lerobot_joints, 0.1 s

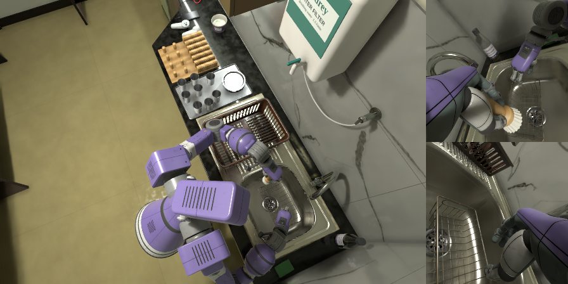R joints 26 36 -5 120 46 -62 -32, 483 -210 884, 37 -8 -93, 63 75 19, 40, tips 15 19 124, 24 74 125, 6 75 125, -10 40 66. L joints 86 26 -49 112 66 -87 11, 467 -14 1053, 0 -1 -100, -52 86 -1, 14, tips 15 -31 124, 23 -60 125, 6 -60 125, -10 -44 56. Torso joints 448. Base. Camera 129 -167 2293, 12 33 -94, 91 -40 -2
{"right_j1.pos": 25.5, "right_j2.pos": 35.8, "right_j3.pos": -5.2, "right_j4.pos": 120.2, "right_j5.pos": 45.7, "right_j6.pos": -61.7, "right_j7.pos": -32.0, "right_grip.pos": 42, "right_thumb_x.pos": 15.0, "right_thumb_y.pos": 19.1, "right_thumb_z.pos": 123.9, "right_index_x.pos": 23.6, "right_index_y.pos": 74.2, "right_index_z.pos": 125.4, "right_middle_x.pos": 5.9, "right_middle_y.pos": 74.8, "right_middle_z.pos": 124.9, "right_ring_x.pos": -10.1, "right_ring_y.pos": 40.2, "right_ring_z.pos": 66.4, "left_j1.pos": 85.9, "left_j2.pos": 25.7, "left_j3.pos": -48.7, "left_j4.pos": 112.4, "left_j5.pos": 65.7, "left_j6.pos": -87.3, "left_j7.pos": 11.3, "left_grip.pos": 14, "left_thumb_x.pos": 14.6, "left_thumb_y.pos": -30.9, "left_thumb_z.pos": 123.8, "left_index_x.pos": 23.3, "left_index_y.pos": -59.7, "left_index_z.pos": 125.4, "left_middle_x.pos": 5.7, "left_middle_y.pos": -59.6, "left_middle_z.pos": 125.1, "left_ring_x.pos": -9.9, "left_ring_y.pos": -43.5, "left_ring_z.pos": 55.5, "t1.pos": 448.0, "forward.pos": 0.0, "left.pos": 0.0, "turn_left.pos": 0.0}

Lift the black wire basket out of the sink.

{"right_j1.pos": 33.1, "right_j2.pos": 37.0, "right_j3.pos": -12.1, "right_j4.pos": 112.6, "right_j5.pos": 49.7, "right_j6.pos": -66.3, "right_j7.pos": -37.1, "right_grip.pos": 42, "right_thumb_x.pos": 15.1, "right_thumb_y.pos": 19.0, "right_thumb_z.pos": 123.9, "right_index_x.pos": 23.5, "right_index_y.pos": 74.7, "right_index_z.pos": 125.0, "right_middle_x.pos": 5.9, "right_middle_y.pos": 74.9, "right_middle_z.pos": 124.8, "right_ring_x.pos": -10.1, "right_ring_y.pos": 40.2, "right_ring_z.pos": 66.6, "left_j1.pos": 85.9, "left_j2.pos": 25.7, "left_j3.pos": -48.7, "left_j4.pos": 112.4, "left_j5.pos": 65.8, "left_j6.pos": -87.3, "left_j7.pos": 11.3, "left_grip.pos": 0, "left_thumb_x.pos": 16.5, "left_thumb_y.pos": -49.0, "left_thumb_z.pos": 117.8, "left_index_x.pos": 21.7, "left_index_y.pos": -49.1, "left_index_z.pos": 121.6, "left_middle_x.pos": 5.7, "left_middle_y.pos": -51.6, "left_middle_z.pos": 121.3, "left_ring_x.pos": -9.9, "left_ring_y.pos": -43.6, "left_ring_z.pos": 55.5, "t1.pos": 448.0, "forward.pos": 0.0, "left.pos": 0.1, "turn_left.pos": 0.0}
